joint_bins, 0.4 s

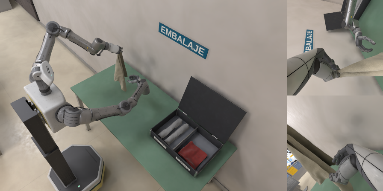R joints 63 25 -43 44 133 -55 -2, 775 7 223, -42 87 -26, 90 43 -1, 34, tips 15 26 134, 24 75 135, 7 76 135, -12 76 131. L joints 125 56 -123 109 42 -31 36, 758 107 492, 69 33 -64, -43 90 0, 0, tips 17 -42 135, 26 -52 135, 8 -52 135, -11 -52 131. Torso joints 793. Base. Camera -143 -1110 1603, 47 47 -75, 72 -69 2

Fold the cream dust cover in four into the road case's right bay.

128 128 128 128 128 128 128 83 128 128 128 128 128 128 128 128 128 128 128 128 128 128 128 128 128 128 128 0 128 128 128 128 128 128 128 128 128 128 128 128 128 128 128 128
